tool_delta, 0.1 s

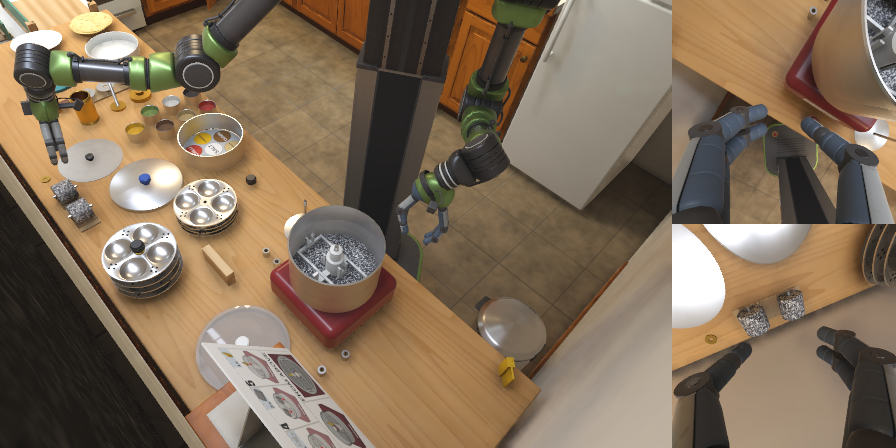R -660 876 875, 1 93 -37, 52 -32 -79, 72, tips 0 -45 146, 12 44 147, -12 44 147. L 233 861 645, -17 94 -30, -94 -6 35, 36, tips 0 27 146, 12 -26 146, -12 -26 147. Base. Camera 1064, 4 79 61, 100 -5 0

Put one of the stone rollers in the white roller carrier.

R477470479503501474501t500500500i500500500m500500500 L500500500500500500501t500500500i500500500 B500500500
